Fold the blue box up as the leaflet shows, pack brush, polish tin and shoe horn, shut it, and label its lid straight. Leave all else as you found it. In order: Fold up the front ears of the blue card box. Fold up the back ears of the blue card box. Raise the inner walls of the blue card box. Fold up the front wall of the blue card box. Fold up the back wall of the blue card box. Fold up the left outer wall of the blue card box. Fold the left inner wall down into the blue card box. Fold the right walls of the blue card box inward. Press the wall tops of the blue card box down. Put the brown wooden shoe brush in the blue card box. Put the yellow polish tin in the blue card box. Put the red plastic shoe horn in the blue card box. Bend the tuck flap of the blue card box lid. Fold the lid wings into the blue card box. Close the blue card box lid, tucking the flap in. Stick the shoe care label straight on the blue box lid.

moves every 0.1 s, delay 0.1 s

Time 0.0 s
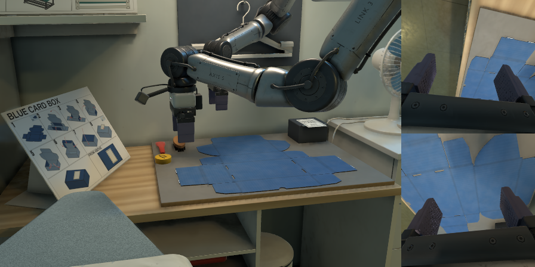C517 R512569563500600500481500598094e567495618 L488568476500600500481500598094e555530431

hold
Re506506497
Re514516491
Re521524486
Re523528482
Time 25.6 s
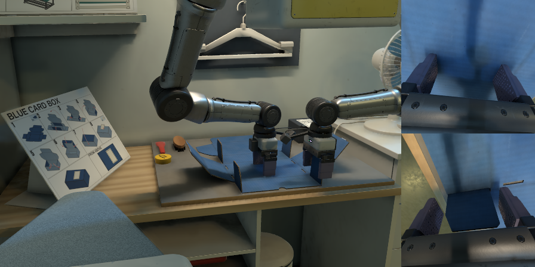C517 R584608512500600500482500598090e665546518 L548615534500600500518500402090e479547497

R499493515
R498487517501500500500
R498483519502500500500
R497483522504500500500
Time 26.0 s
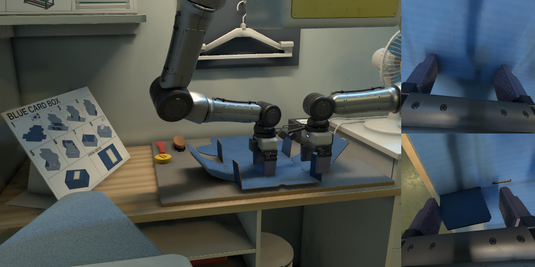C517 R583605516500600499481501598091e664546521 L548615534500600500518500402090e479547497

R497485524
R496487526505500501500 L500513500500500500500
R496490527505501501500
R496493528506501501500
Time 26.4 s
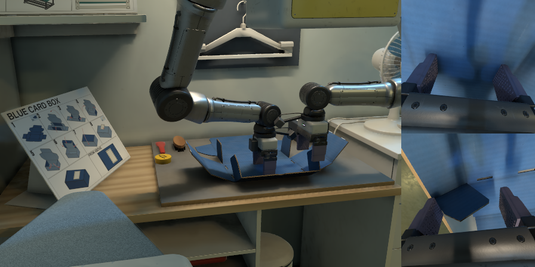C517 R581598523500600502481498598092e663545525 L548615534500600500518500402090e479547497

R496496530
R496501532506500501500
R497506532 L500510499
R498511528 L500505499
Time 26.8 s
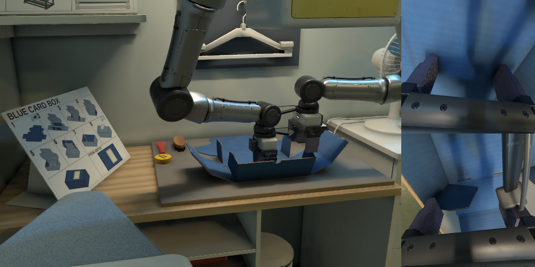C517 R579595534499600505481495598090e661545530 L548615534500600500518500402090e479547497

R499513522 L500489499
R500512516 L500470499e490494507
R500511508498500499500 L499452499
R501510506496500499500 L498448495
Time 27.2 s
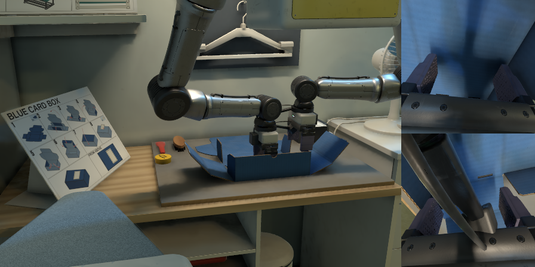C517 R578596541499600504482496598091e660545534 L549607534500600500518500402090e477547498

R501509505498500499500 L498456482
L498471466
L500493457
R502506503 L502511460
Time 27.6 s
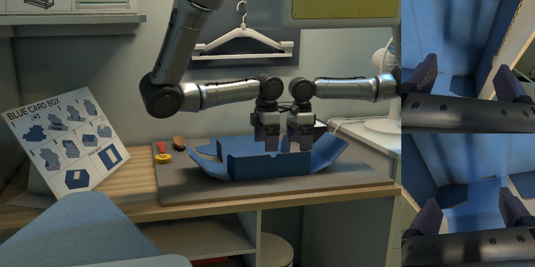C517 R578597542501600497482503598091e658545535 L548592524500600500518500402090e472545497

L502528473
L501537487
R501506503 L500535497
L500526500
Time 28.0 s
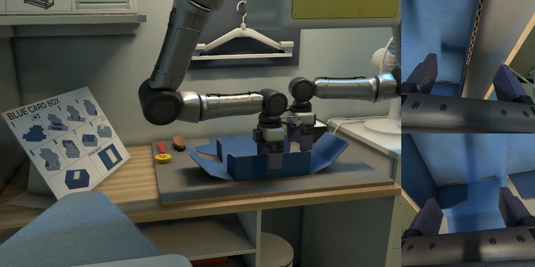C517 R578597542501600497482503598091e658545535 L549604515500600500518500402090e472547489

L500513501
L500504501
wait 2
L500500500500500500460
L500500500500500500460
L500500501500500500460
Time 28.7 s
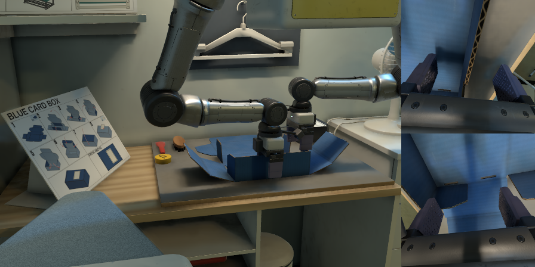C517 R578597542501600497482503598091e658545535 L549608515500600500518500402090e473548488

hold
L500500501500500500460
L500500500500500500460
L500500500500500500460
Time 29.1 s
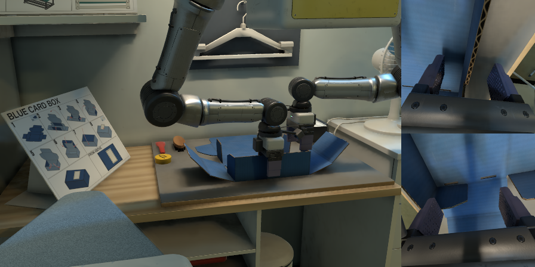C517 R578597542501600497482503598091e658545535 L549608515500600500518500402065e473548488

L500500500500500500460
L499501500500500500460
L499501500500500500460
L500500501500500500466
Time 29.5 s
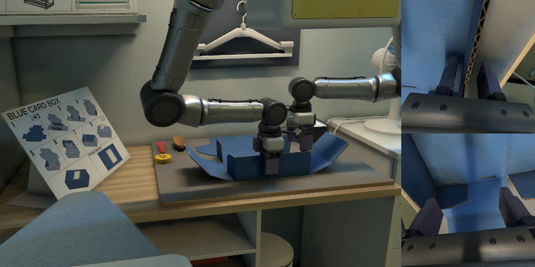C517 R578597542501600497482503598091e658545535 L549609515500600500518500402030e473548488

hold
hold
hold
hold
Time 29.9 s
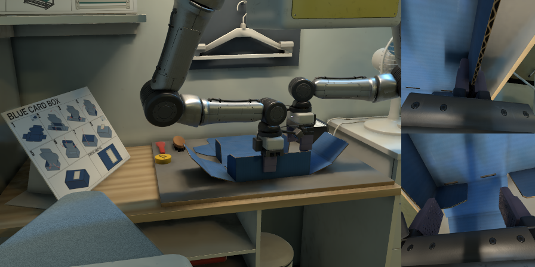C517 R578597542501600497482503598091e658545535 L549608516500600500519500402003e473548488

hold
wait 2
R502504503 L500501497
R501501503 L500502497
R501495506 L500503497
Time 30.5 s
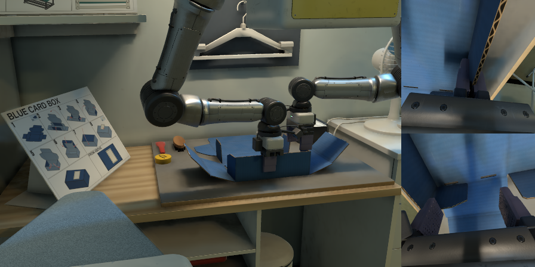C517 R578597542501600497482503598091e658545535 L549608516500600499521499402003e473548488

R500486512 L500504497
R498482524
R495488540
R494497551 L500505499
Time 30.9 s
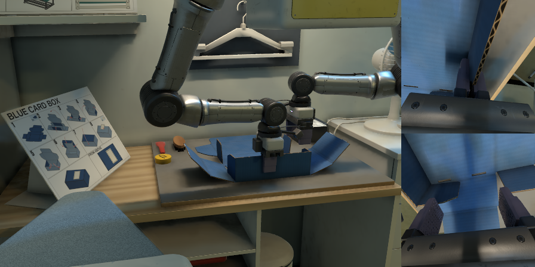C517 R577593547501600499482501598090e658543538 L549609515500600501520501402003e473548487

R493503552
R495513541
R498528523
R500537507 L500506498
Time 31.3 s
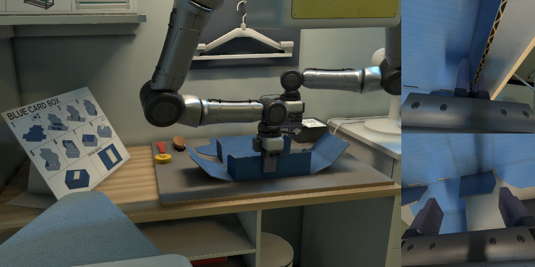C517 R574594567501600500482500598090e653541547 L549609515501600501520500402003e473548487

R501537499 L500508498
R501527498 L500510498
R501514498 L500511498
R502503497
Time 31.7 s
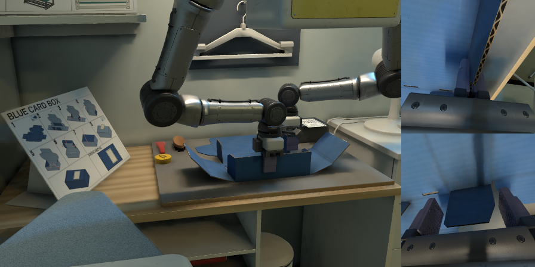C517 R574608569501600500482500598090e650543545 L549609515500600501520501402003e473548487

R503499494 L500512498
R503495488
R503489483499500500500
R503485479
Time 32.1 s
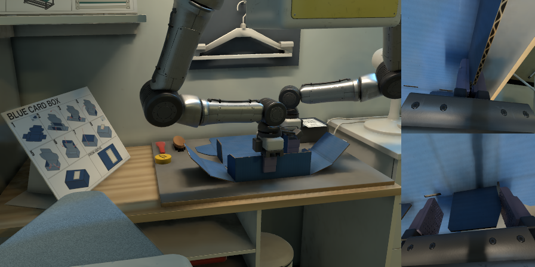C517 R574608567500600500482500598091e651544544 L549609515500600501520501402003e473548487

R503485476497499500500
R503486476496499499500
R504488475495500499500
R504490473494500499500
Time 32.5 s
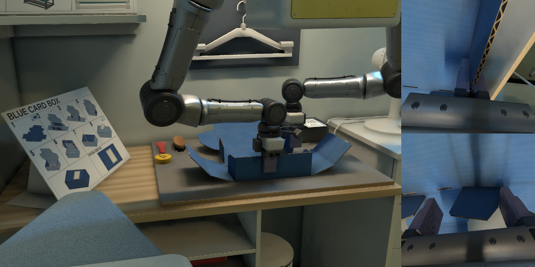C517 R575601561500600500482500598092e654543543 L549609515501600500517500401003e473548487

R504493471494500499500
R505496469494500498500
R506500467494500499500
R506505467494500499500
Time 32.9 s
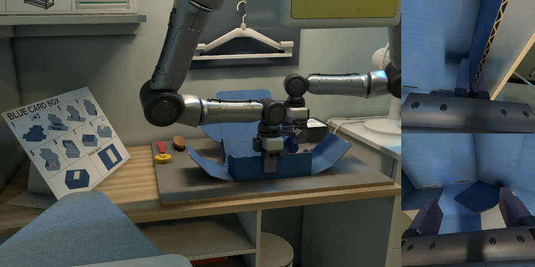C517 R576595552501600497482504598091e656543540 L549609515501600500517500401003e473548487

R506511468
R506514471
R506514476
R505514484498499500500
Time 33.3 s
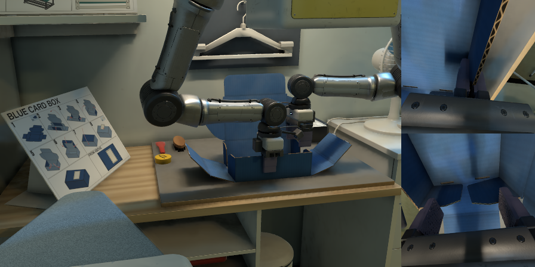C517 R577595541501600495482505598090e658544535 L549609515501600500517500401003e473548488

R503514493502499500500
R503513496503500500500
R503512496500500500500
hold
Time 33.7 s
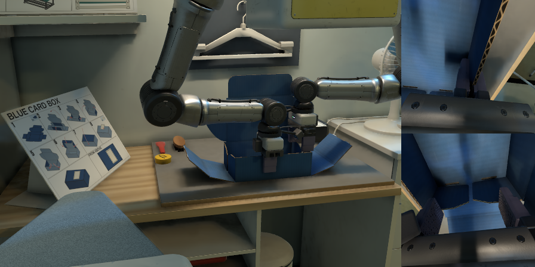C517 R578597538501600500482500598090e659545533 L549609515501600499517499401003e473548487

R503512496500500500500
hold
hold
L501500499500500500500
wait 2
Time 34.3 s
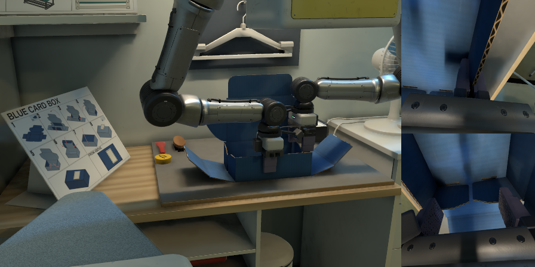C517 R578597538500600500482500598090e659545533 L549608515500600499517499401003e473548488

hold
hold
L501500498
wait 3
L500500498500500500540
L500500498500500500540
L500501498500500500540
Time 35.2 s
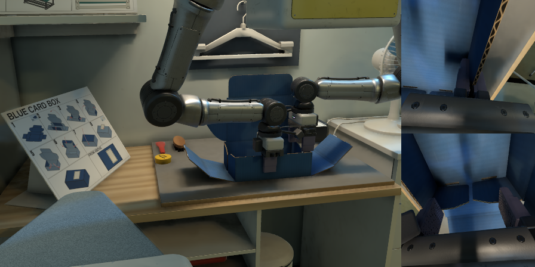C517 R578597538500600500482500598090e659545533 L549608515500600499517499401003e473548487

L500501498500500500540
L500501498500500500540
L500500498500500500540
L500500498500500500540
L500501499500500500540
L500501499500500500540
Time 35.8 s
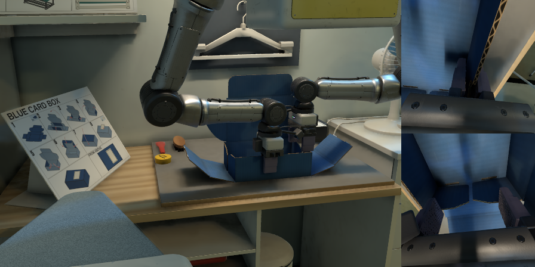C517 R578597538500600500482500598090e659545533 L549608515501600499517499401016e473548487

L501500498500500500535
hold
hold
L500501498
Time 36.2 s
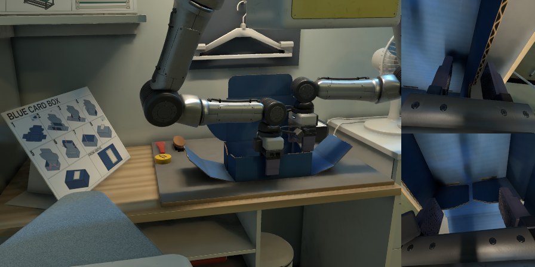C517 R578597538500600500482500598090e659545533 L549608515501600500517499401051e473548487

hold
hold
L500503499500499500500
L499504500500498501500
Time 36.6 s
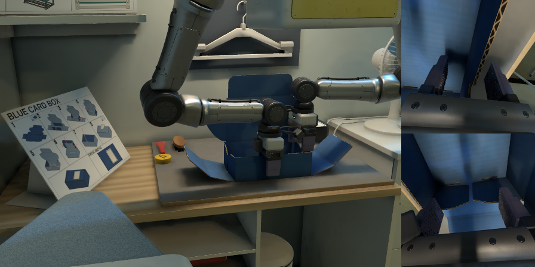C517 R578597538500600500482500598090e659545533 L549609515501600500517499401060e473548487

L500489500500497500500
L500470499500497499500
L497457499499495499500
L491455499498493498500
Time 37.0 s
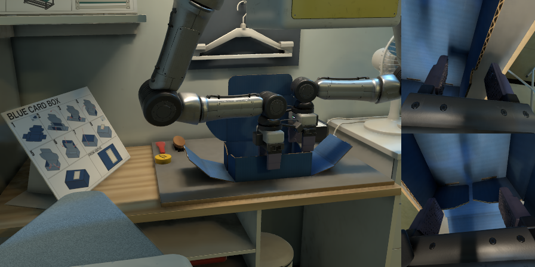C517 R578597538500600500482500598090e659545533 L549601515501600500521500402060e472548487

L475462501497487496500
L458473503496480495500
L444480505495476494500
L440483506494474493500
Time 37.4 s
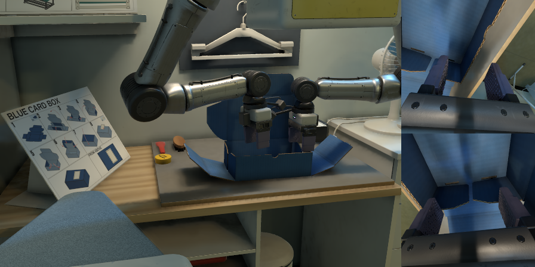C517 R578597538500600500482501598090e660545533 L534586517509599496546492411060e457541480

L438484506494474493500
R502512497 L439485506494473493500
L440486506495473493500
L441490506495473493500
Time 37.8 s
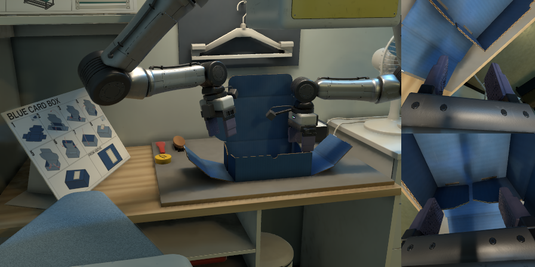C517 R578597538500600499482501598090e659545533 L508579519522597494574480436060e439526467

L442502504494471492500
L443516502493469491500
L446527499493467491500
L448532498493466491500
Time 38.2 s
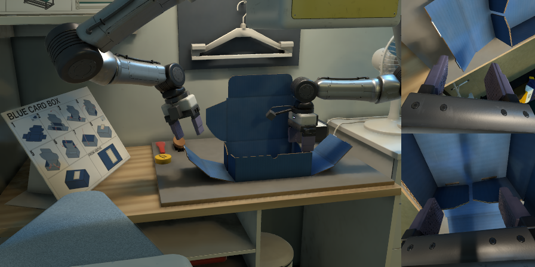C517 R578597538500600500482501598090e659545533 L487582520534594497589467469060e431514457

L460539500494470492500
L474545502495475493500
L496541504497483494500e512521503
L512531504499490495500
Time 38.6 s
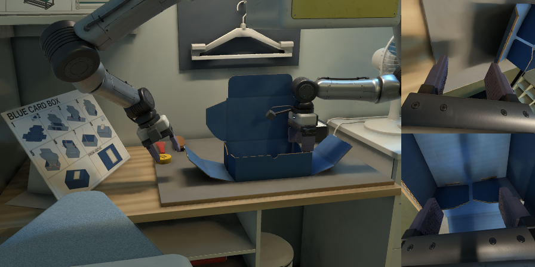C517 R578597538500600500482501598090e659545533 L473599521545589506589455510060e431513452

L528516505500496493500
L540504504501499490500
L544493505502500489500
L544486505502501489500
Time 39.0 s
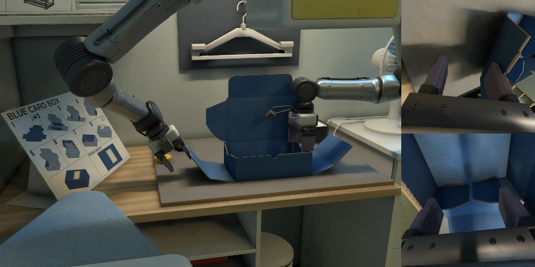C517 R578597538500600499482501598090e659545533 L485604524554583510582445515059e436521454

L546485505502501489500
L544485504501500489500
L544489504501500491500
L544494504501500493500
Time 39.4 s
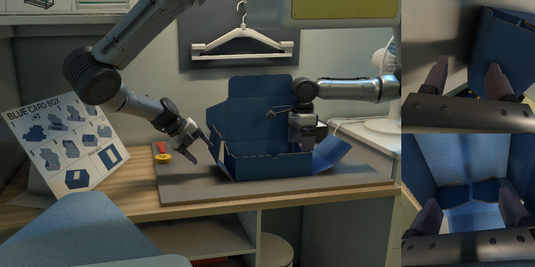C517 R578597538500600499482501598090e659545533 L502598527567574512573432513060e440526455

L540499504501500496500
L535502503
L530503502499501504500
L525505501498501510500
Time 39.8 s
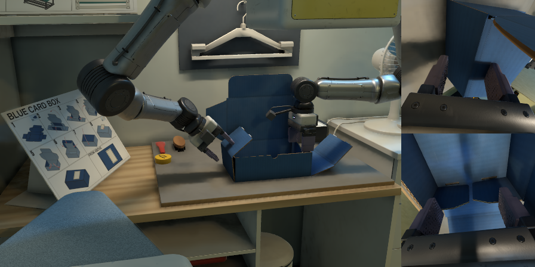C517 R578597538500600499482501598090e659545533 L518597530570570513569429512060e446533458

L518507500497500517500
L512509500496500524500
L506511499496500528500
L503513499496500530500
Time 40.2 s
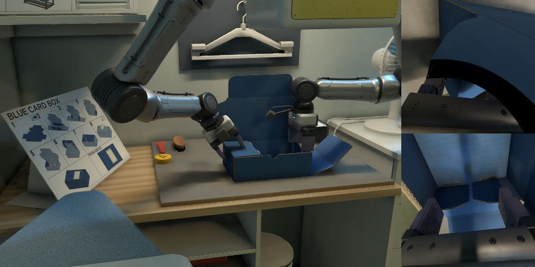C517 R578597538500600499482501598090e659545533 L525600530549587508585450515060e452539463

L501516499496500530500
L499518499496500529500
L498516499496500524500
L498512498497500517500
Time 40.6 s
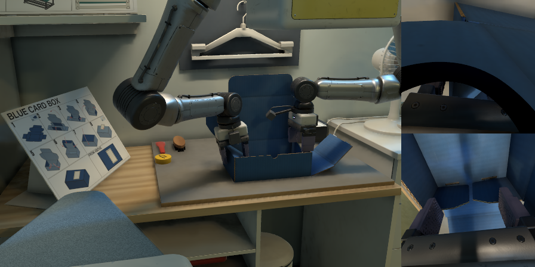C517 R578597538500600499482501598090e659545533 L525606531512599502598488517060e462545471

L498507498499500510500
hold
hold
hold
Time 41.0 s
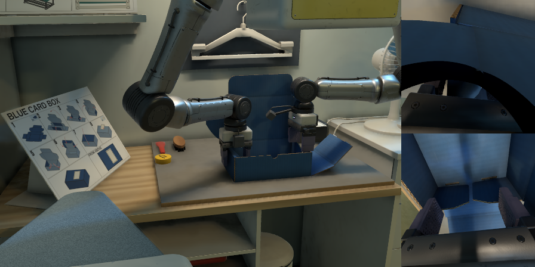C517 R578597538500600499482501598090e659545533 L525608531500600500599500517060e467548474

R502512497500500500471 L498502498499500500460
R502511497 L496503498499500500460
R502509497 L494504497500500500460
R503504497500502500500 L492505496
R506489498499508501500 L491505496
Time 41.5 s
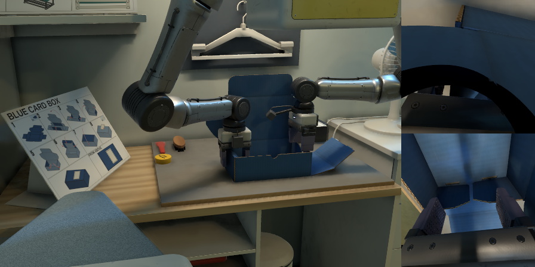C517 R578597538500600499482501598072e660545532 L524609530500600500599499517055e466547473

R511473501497515503500 L491505498500500501460
R523467502494524505500 L495504500500500500490
R537471501491533507500 L497504499500500500467
R544475500490538507500
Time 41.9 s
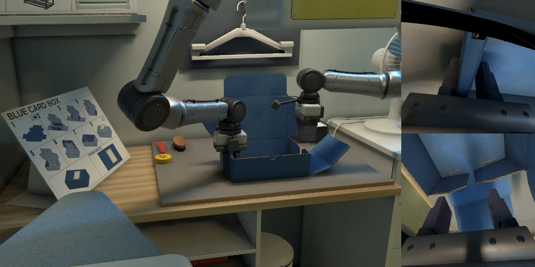C517 R583588538496600494502506600061e666542530 L520610529500600500599500517027e464547472

R546477501490539508500
R547486503490539508500
R549497505490539507500
R550513509490538507500
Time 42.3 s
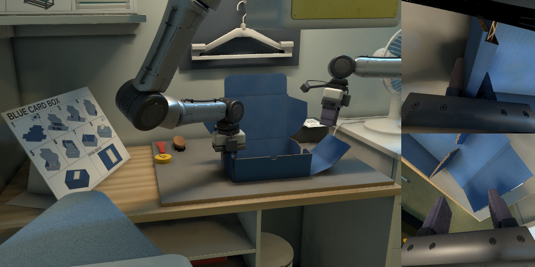C517 R601579539480597486552522583061e689527522 L520610529501600500598499517016e464546472

R552527513490536508500
R549536514491534507500
R540540514492532506500
R521544510494525505500
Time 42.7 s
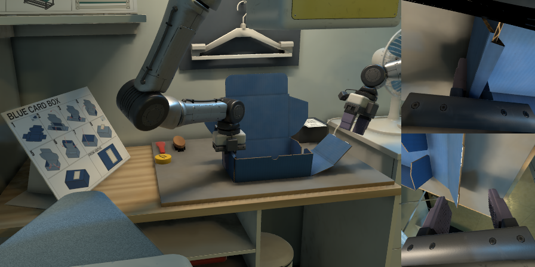C517 R622588544463592487582539542061e703508516 L520610529500600500598500517009e464546472

R501543506496517505500
R479529500497508507500
R466512497498503508500
R459497495498501510500
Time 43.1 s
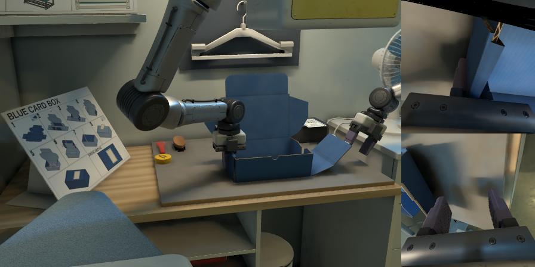C517 R624604547453588491586548515061e699516510 L520610529500600500598500517009e464547472

R456489493499500511500e485520492
R456484493499499512500e485518493
R456483493498500512500
R455486494498500510500
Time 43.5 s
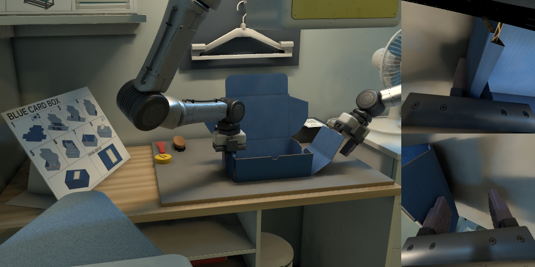C517 R606601544440579490578561513061e693525507 L520610529500600500598500517009e464546472

R455491493499500509500
R457496493500500506500
R462500494
R467503495500500497500
